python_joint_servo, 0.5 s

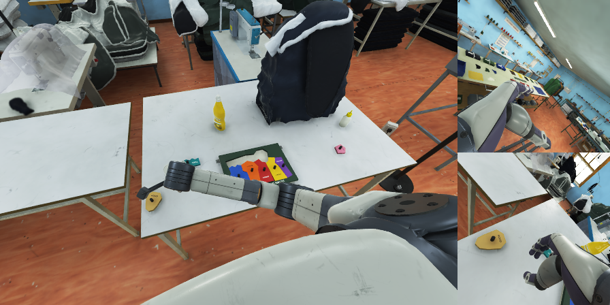R joints 29 12 -57 101 2 -83 51, 501 14 91, -1 -1 -100, 99 13 -1, 36, tips 15 21 124, 24 72 125, 7 73 125, -10 40 66, -22 39 59. L joints 47 30 36 133 -63 -88 70, 211 648 635, 31 94 -15, 94 -33 -12, 96, tips 15 12 123, 21 -106 124, 4 -106 125, -13 -107 122, -28 -104 102. Torso joints 682. Head -24 52. Camera 119 -30 711, 56 -25 -79, -40 -92 0
right.servo_j([0.503, 0.215, -0.994, 1.764, 0.041, -1.455, 0.893])
right.gripper.move(0.036)
right.move_thumb(0.015, 0.021, 0.124)
right.move_index(0.024, 0.072, 0.125)
right.move_middle(0.007, 0.073, 0.125)
right.move_ring(-0.010, 0.040, 0.066)
right.move_little(-0.022, 0.039, 0.059)
left.servo_j([0.814, 0.525, 0.633, 2.324, -1.097, -1.530, 1.216])
left.gripper.move(0.096)
left.move_thumb(0.015, 0.012, 0.123)
left.move_index(0.021, -0.106, 0.124)
left.move_middle(0.004, -0.106, 0.125)
left.move_ring(-0.013, -0.107, 0.122)
left.move_little(-0.028, -0.104, 0.102)
torso.move(0.682)
head.move(-0.410, 0.908)

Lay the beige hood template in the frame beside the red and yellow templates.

right.servo_j([0.591, -0.018, -1.087, 1.435, 0.053, -1.286, 0.834])
right.gripper.move(0.037)
right.move_thumb(0.015, 0.021, 0.125)
right.move_index(0.024, 0.073, 0.125)
left.servo_j([0.817, 0.526, 0.630, 2.324, -1.097, -1.531, 1.214])
head.move(-0.409, 0.908)
